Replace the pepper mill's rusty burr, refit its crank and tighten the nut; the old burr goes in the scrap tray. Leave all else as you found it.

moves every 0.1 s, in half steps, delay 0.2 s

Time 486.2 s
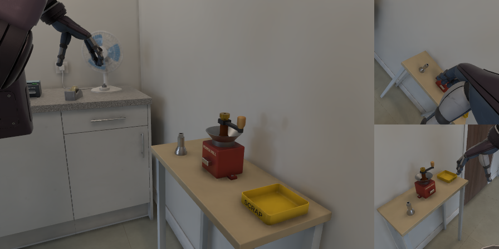C516 R427511432500600500582500558080t513490603i518589604m503590605r489590602l476588586e451437375

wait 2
Ri501500500r500491501l500498501
Rm501500500r500464495l502480506
Ri502500500m502500500r502446473l505455497
Rr502457456l506449473
Rl503468461
Rl502490471
Rl500500486
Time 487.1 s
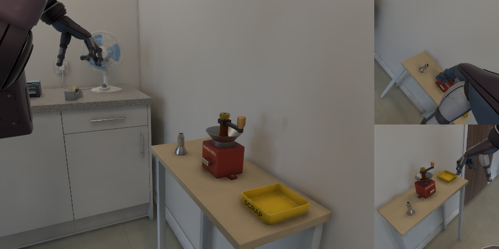C516 R427511432500600500582500558080t513490603i520589604m505590605r491534569l482535573e451437375

Rr500500496
Rr500500498l500500498
R496504499500506506500r500500498l500500499
R493508496502514515500r500500499e504500498
R488514495503522527500e505500497
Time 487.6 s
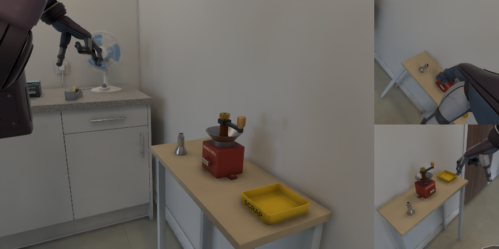C516 R427511432500600500582500558080t513489603i520589604m505590605r491533557l482533551e451438375

R484516494503532535500e508498497
R477518493502542545500r500501499e511500497
R470518495503556556500e514500496
R466514499502568564500e518502495
R463508505502580569500e518502495
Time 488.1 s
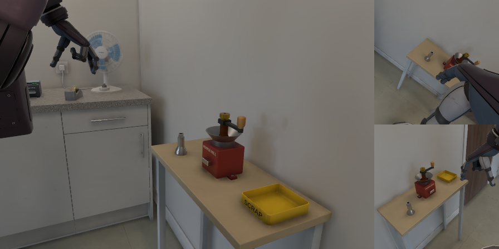C516 R421515431471595507591526534080t513489603i520589604m505590605r491534556l482533551e453437374

R464500513500594575500e522502493
R469490523496608582500e524502492
R479482535492620587500e526502491
R493474547487632593500e528502490
R512466556481642599500
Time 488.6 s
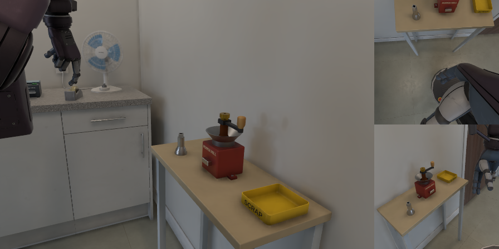C516 R412514436439562549554578468080t513489603i520589604m505590605r491534556l482533551e458438372

R535464563476648602500
R559466566473654605500
R584470565471658611500
R608476559474660616500
R630488547477662619500
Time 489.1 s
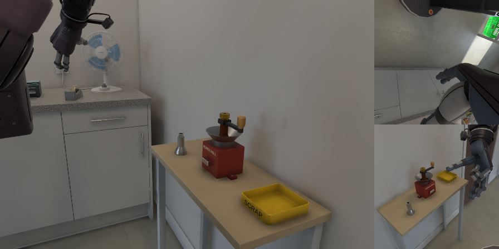C516 R422505453497543590425558470080t513489603i520589604m505590605r491534556l482533551e466439369

R646500529481662617500
R656512509488662615500e529506486
R659524487495660611500e529508486
R659534463501660603500e527508484
R651544439506658592500e526508486
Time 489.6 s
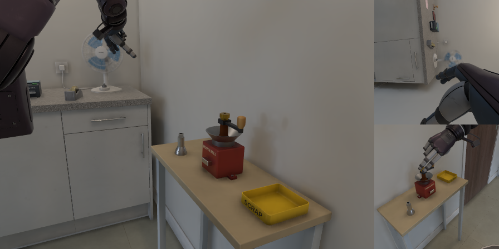C516 R459506459536583543455475585080t513489603i520589604m505590605r491534556l482533551e474441366

R640550416508656577500e525508487
R622554400508650563500e521508489
R602554387504642549500e519510490
R580552378498634536500e519510493
R557546379491620525500e517512496
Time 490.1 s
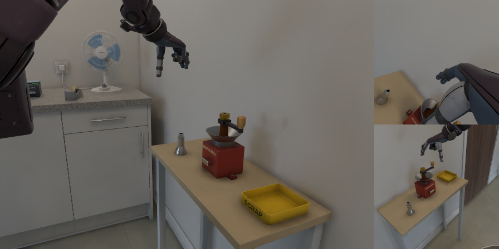C516 R492517442507598520580482558080t513489603i520589604m505590605r491534556l482533551e479443363

R536540385488604516500
R520532394486590512500
R508522408485574508500
R499516424485560505500
R495510442486544504500
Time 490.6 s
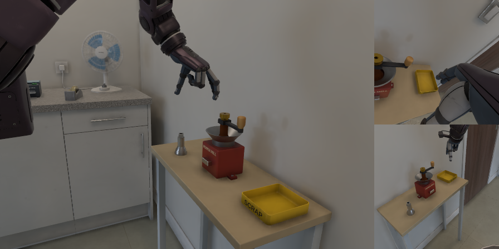C516 R506529409501600510589504455080t513489603i520589604m505590605r491534556l482533551e484446360

R494506462487530502500
R496502480492516500500e509506502
R495500493497506500500
R497500500500502500500
hold
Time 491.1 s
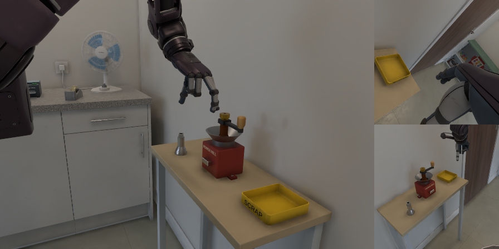C516 R506531397500600500571500430080t513489603i520589604m505590605r491534556l482533551e486447360

hold
hold
hold
R496498502
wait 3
B502503499
B508510495
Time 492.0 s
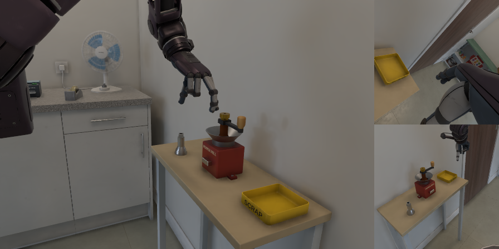C516 R506531397500600500571500430080t513489603i520589604m505590605r491534556l482533551e486447360

B516519490
B523528485
B529535481
B534542478
B538546476
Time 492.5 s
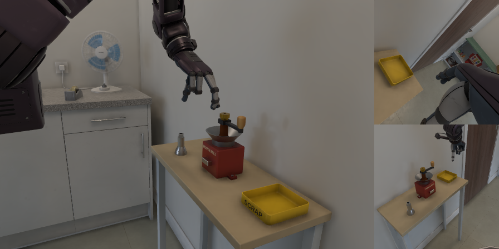C516 R508531408500600500568500427080t513489603i520589604m505590605r491534556l482533551e487447372

B541548474
B541549473
B539548474
B536544477
B532538480
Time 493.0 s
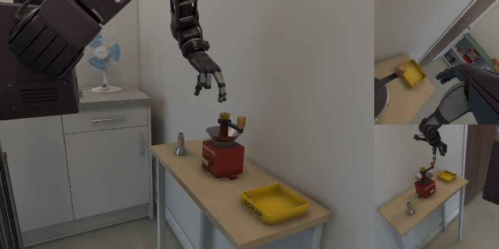C516 R517531431500600500560500420080t513489603i520589604m505590605r491534556l482533551e492447397

B527532483
B520524487
B512515492
hold
hold
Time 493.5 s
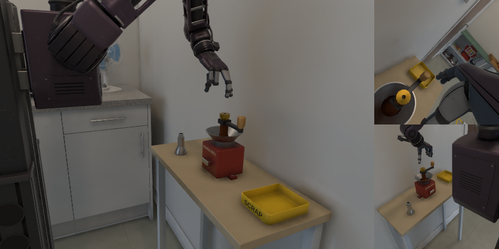C516 R523531446500600500556500417080t513489603i520589604m505590605r491534556l482533551e496447412

hold
hold
hold
hold
hold
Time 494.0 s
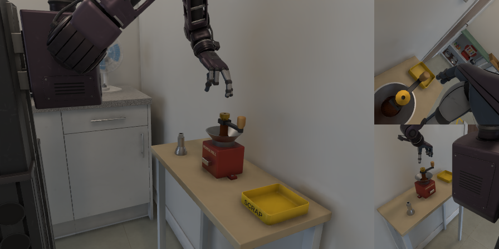C516 R523531444500600500556500417080t513489603i520589604m505590605r491534556l482533551e496447412

hold
R513522509500506500500t500505501i500493501m500494500
R528548520500512500500t500512501i500485501m500488500
R534568522500514500500t500512501m500488500
R526574518500510500500t500512500i500489500m500488500
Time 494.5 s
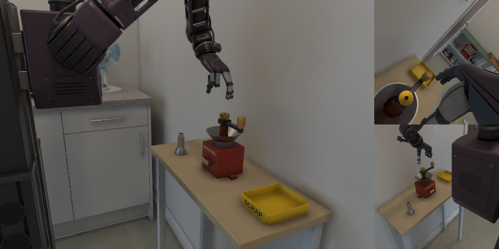C516 R526536446500600500552500415075t513495604i520581606m505584605r491534556l482533551e499451415

R513564509t500512500i500490500m500488500
R501548501501502499500t500511500i500495500m500489500
R496524499t500505500i500495500m500495500
Rt500501500i500499500m500499500
Rt501512498i500492499m500494498r500500499l501500498
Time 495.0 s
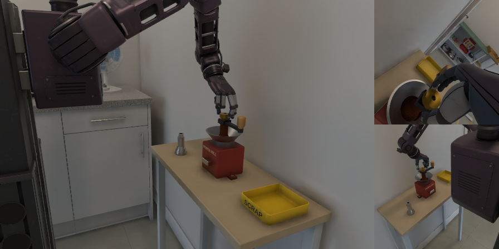C516 R530549448500600500548500412044t513511605i520568605m505567605r491534556l482533551e504460421

Rt500502500i500499500m500499500r500499500l501500499
Rt500513498i500493499m500493499r500500499
Rt499495501i500503501m500502501r500500501
Ri500503500
Rt500493500
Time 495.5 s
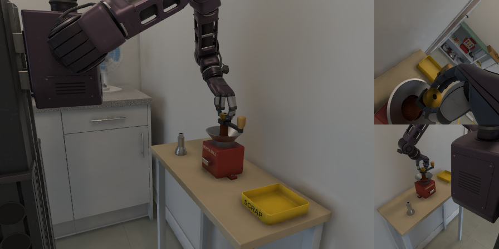C516 R529550448500600501548501412030t513520604i520562605m505562605r491534555l482533550e504461421

Rt500497500
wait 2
Rt500506500i500495500m500495500
hold
Ri500495500m500495500
Rt500504500i500495500m500495500
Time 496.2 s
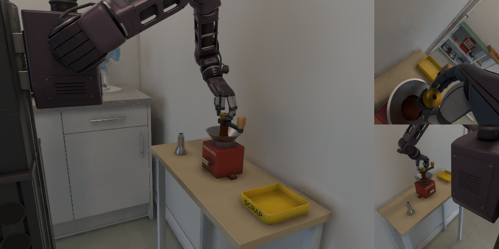C516 R529550448500600501548501412035t512515605i520563605m505563605r491534556l482533550e504461421

Rt500504500i500495500m500495500
Rt500504500i500501500m500495500
Rt501505499i500497499m500497499r500500499
Rt502517495i499491498m500492497r500500498l500501499
Rt503526490i498486496m500487494r500500497l500500498
Rt502521493i498489497m500490495
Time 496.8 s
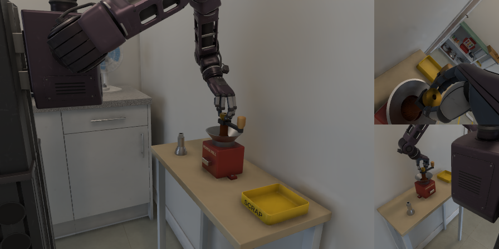C516 R529550448500600501548501412025t513520604i520559605m505558606r492534555l482533549e504461421

R497498500499498499500t502521493i498488497m499488495r500500498l501500498
R499498501500484500500i499488497r500500498l501501498
R499498501500468500500t502522493r500500498
R499498501500460500500e505492480
R500498503500460500500t501525491i499485496m500488495r500500498l500500498
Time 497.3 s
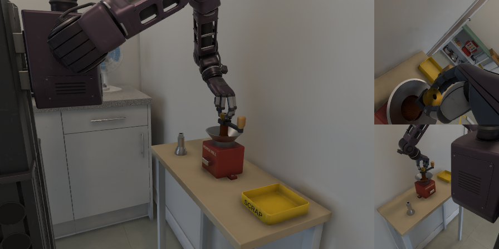C516 R529550448500600500557500418024t514521604i520559605m504557605r492534552l483534546e504460420

R502498504500458500500t500529489i498484495m500488495r500500498e510498471
R500498503500458500500t499530488i498483495m501487495r500500498l500500498e518506462
R500498503500458500500t498529488r500501498
R502498504501458499500t495529488l500501499e515506462
R502498507500458497500t493529488e518510459
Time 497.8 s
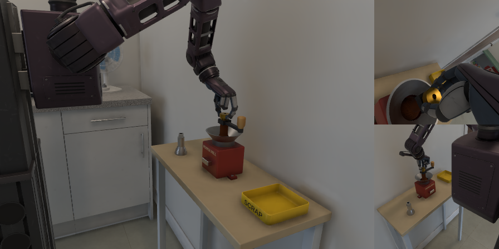C516 R529550448499600500582501443022t519522604i520558605m504555605r492534549l482534544e507460412

R502498507500460500500
R502500507500472500500t491529488r500501499l500501499
hold
hold
Ri497486495m500485493r499501499
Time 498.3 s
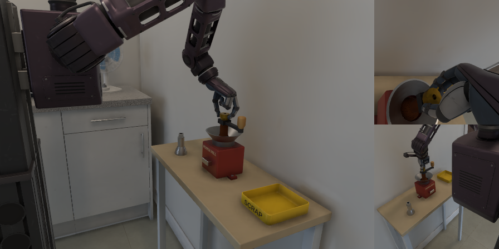C516 R530550448500600500594500466023t512522604i521557605m505557605r492535547l482535543e509461406

Rt504529489i497487496m499483493
hold
R497498500500492500500t507528489i497488496
R497500500500458500500t507527490i497489496m500485494e509506460
R497500500500422500500t507526491i497489497e524526411
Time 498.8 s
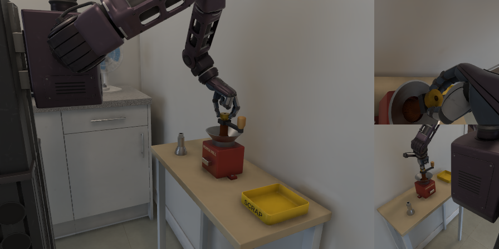C516 R530550449500600500595500469022t507522604i521556605m505558605r491536547l482535542e509461406

R497500500501400501500t506525491i498489497e534556372
R497500500501396501500i498489497m500486495e529580360
R499500501500394500500t505524492e515586366
R499500501499394499500e500574387
R499500501500400500500m500487496
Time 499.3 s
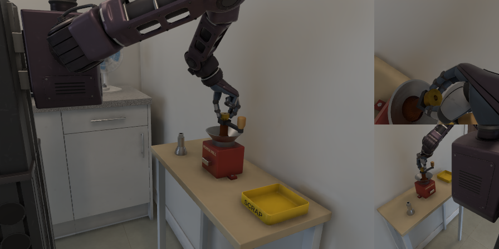C516 R530550448499600500588501548023t511521604i521557605m505557605r491536547l482535542e515475377

R496502502500406500500t502524492m500488496
R496500502500414500500
R497500503500426500500e498504490
R499500504500434500500e506540484
R499500501500428500500
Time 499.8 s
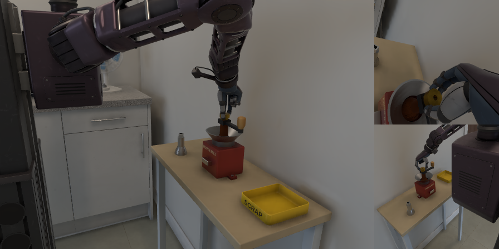C516 R530550448500600499528501596023t512521604i521557605m505557605r491536547l482535542e513478366

R499500501500418500500
R497500503500412500500
R497500503500404500500
R497502503500396500500e520532561
R496502502500392500500
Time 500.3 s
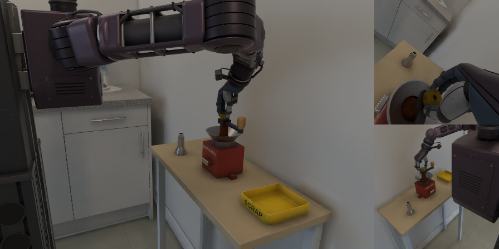C516 R530550448500600500467500594023t513520604i521557605m505556605r491536547l482535542e516490367

R496500502500402500500e516502581
R497500503500438500500
hold
hold
Rt499523492i498489497m500490496
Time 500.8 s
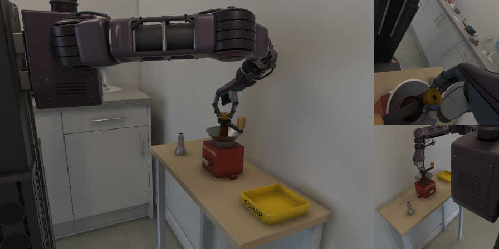C516 R530550449499600501412499548023t514520605i521557605m505556605r491536547l482535542e520495383

R497500500499502499500t500511497i499495498m500495498
R496500499499512499500t500499500i500501500m500501500
R496500499499550499500t500498500i500502500m500502500e492486455
R497500497499590499500t500496500i500504500m500504500
R497500497500610500500t500493500i500508500m500508500r500499502l500499502e477468418
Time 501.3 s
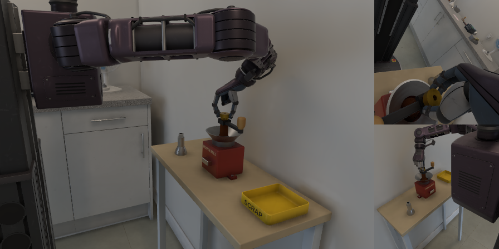C516 R530550449500600500420500560027t514518605i521559605m505558605r491536547l482535542e520493380

R497500500500614500500t500494500i499506500m500508500r500499503l500499503
R497498503500600500500t499497500r501497504l501498505
R497498503503582500500t499500500m500501500r500499505l500499502e481438483
R497498503503570500500t499501500l501498503
R497498500500566500500r500501503l501499502e483424519
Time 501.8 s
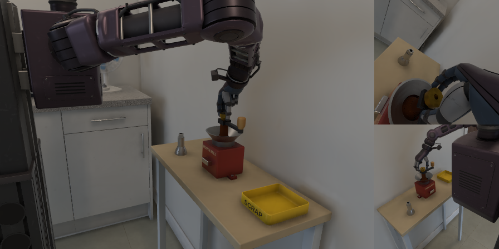C516 R530550448500600499496501600041t513512605i520565605m505567605r492533551l482533547e514482367

R494498500499560501500t500501500m500499500r500500502l501499502e489460512
R496498502501558501500r500500502e500508492
R500498503503558500500l500500501e509542481
R501498501501572499500
R500498503500594500500
